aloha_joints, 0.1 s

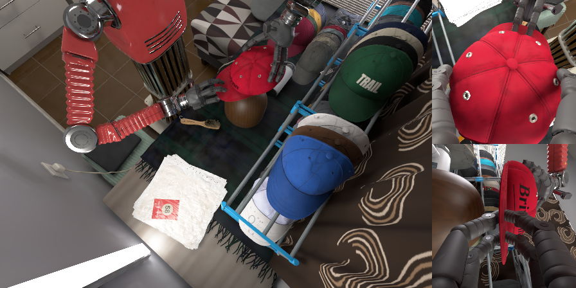R joints 49 55 -89 126 -91 -37 135, 447 -42 209, 62 75 23, -16 -16 97, 0, tips 19 -5 145, 18 3 145, -18 4 145, -18 -5 146. L joints 107 36 -94 89 -55 75 -153, 531 64 301, -15 -50 -85, -92 38 -6, 126, tips 17 81 144, 18 -80 144, -18 -83 142, -18 91 135. Torso joints 372. Camera 734 -422 902, -22 24 -94, 79 62 -3
[1.873, 0.624, -1.635, 1.548, -0.958, 1.306, -2.669, 1.00, 0.017, 0.081, 0.144, 0.018, -0.080, 0.144, -0.018, -0.083, 0.142, -0.018, 0.091, 0.135, 0.861, 0.967, -1.560, 2.191, -1.581, -0.640, 2.358, 0.00, 0.019, -0.005, 0.145, 0.018, 0.003, 0.145, -0.018, 0.004, 0.145, -0.018, -0.005, 0.146, 0.372]

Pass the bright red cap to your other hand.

[1.876, 0.620, -1.636, 1.543, -0.959, 1.314, -2.672, 1.00, 0.016, 0.095, 0.132, 0.018, -0.095, 0.133, -0.018, -0.089, 0.137, -0.018, 0.100, 0.130, 0.859, 0.971, -1.561, 2.192, -1.579, -0.642, 2.356, 0.00, 0.018, 0.021, 0.127, 0.018, -0.034, 0.115, -0.018, -0.033, 0.118, -0.018, 0.034, 0.116, 0.372]
